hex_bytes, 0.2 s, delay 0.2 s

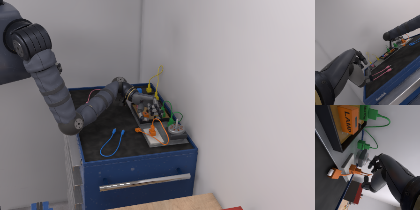R 25 764 1373, 28 44 -85, 96 -3 29, 15, tips 17 26 107, 17 68 108, 6 44 74, -10 40 66, -21 39 59. L -432 718 1679, 74 67 -3, -67 74 4, 8, tips 17 -30 106, 18 -64 108, 6 -43 74, -10 -40 66, -21 -39 60. Base. Camera 841, 3 45 89, 100 -6 0

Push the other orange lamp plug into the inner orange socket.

7467C86FB7C9A1D813D7D800800800800800800800800800800800800800800800800800800800800800E85800800800800800800800800800800800800800800800800800800
